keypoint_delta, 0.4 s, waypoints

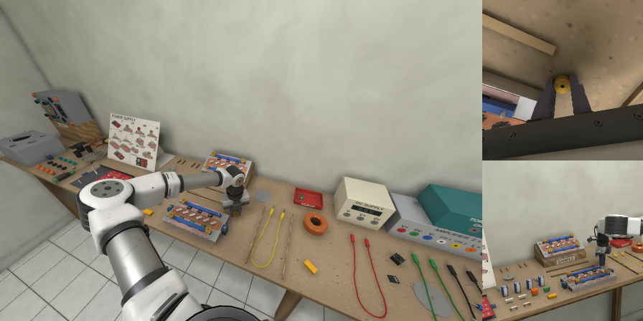R -24 621 447, 0 100 0, 97 0 26, 22. Base. Camera 637, 0 59 81, 100 0 0

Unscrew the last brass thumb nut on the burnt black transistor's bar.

R500501500488500497512500503 B500500500
